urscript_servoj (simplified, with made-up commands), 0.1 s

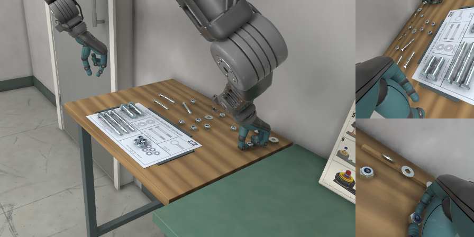R joints 24 45 -73 87 -2 -43 83, 458 -253 -5, 0 0 -100, 100 -8 0, 6, tips 17 31 106, 18 61 107, 7 43 72, -10 40 64. L joints -11 83 -63 137 -17 -37 69, 182 246 129, -8 5 -100, -84 54 10, 4, tips 15 -33 124, 16 -61 126, 6 -44 74, -10 -40 66. Torso joints 530. Base. Camera -296 -847 568, 55 70 -46, 80 -59 5
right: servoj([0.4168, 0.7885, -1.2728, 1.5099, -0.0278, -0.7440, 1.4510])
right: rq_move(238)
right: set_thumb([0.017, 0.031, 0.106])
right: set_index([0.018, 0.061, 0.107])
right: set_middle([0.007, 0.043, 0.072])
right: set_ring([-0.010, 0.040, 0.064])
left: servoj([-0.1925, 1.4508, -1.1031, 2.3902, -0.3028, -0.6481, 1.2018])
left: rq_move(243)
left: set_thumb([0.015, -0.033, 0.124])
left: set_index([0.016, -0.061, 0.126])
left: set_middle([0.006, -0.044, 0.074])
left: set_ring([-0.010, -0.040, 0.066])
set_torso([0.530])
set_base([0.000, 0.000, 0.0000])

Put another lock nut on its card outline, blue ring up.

right: servoj([0.4179, 0.7905, -1.2728, 1.5137, -0.0241, -0.7458, 1.4483])
right: rq_move(255)
right: set_thumb([0.018, 0.036, 0.104])
right: set_index([0.019, 0.055, 0.105])
right: set_middle([0.007, 0.043, 0.069])
right: set_ring([-0.010, 0.040, 0.061])
left: set_index([0.016, -0.060, 0.126])
left: set_ring([-0.010, -0.041, 0.065])
set_base([0.000, 0.000, -0.0004])
